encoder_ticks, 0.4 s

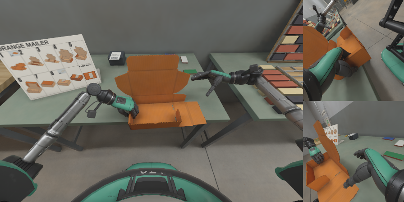R joints 38 53 -31 70 129 -73 -28, 506 -262 959, -31 76 -58, 85 49 18, 96, tips 15 -12 123, 21 106 124, 4 107 125, -12 107 121, -29 104 102. L joints 17 38 -24 111 79 -81 -56, 374 107 865, -3 -12 -99, 2 99 -12, 4, tips 16 -39 123, 21 -58 125, 5 -57 124, -12 -57 121, -27 -57 109. Torso joints 291. Base. Head 0 48. Camera 112 0 1339, 61 0 -79, 0 -100 0
2481,2655,1697,2845,3510,1216,1728,96,15,-12,123,21,106,124,4,107,125,-12,107,121,-29,104,102,2246,2476,1779,3314,2943,1124,1406,4,16,-39,123,21,-58,125,5,-57,124,-12,-57,121,-27,-57,109,291,0,0,2048,2048,2593

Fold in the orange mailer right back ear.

2641,2567,1644,2693,3377,1061,1479,96,15,-12,123,21,107,124,4,107,125,-13,107,122,-29,105,102,2253,2475,1774,3308,2948,1117,1396,0,17,-58,115,20,-45,120,4,-49,121,-13,-57,121,-28,-57,109,291,0,0,2048,2047,2593
